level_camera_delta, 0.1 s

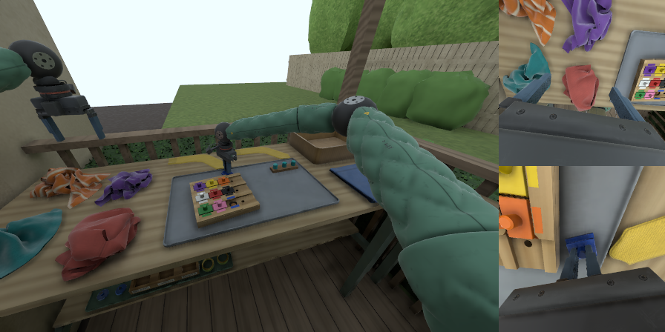R -113 479 728, 0 100 0, -68 0 73, 14. L -551 207 512, 0 100 0, 99 0 16, 110. Camera 1314, 0 53 85, 100 0 0

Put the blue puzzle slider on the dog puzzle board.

R500496500500500500486 L500500500500500500500
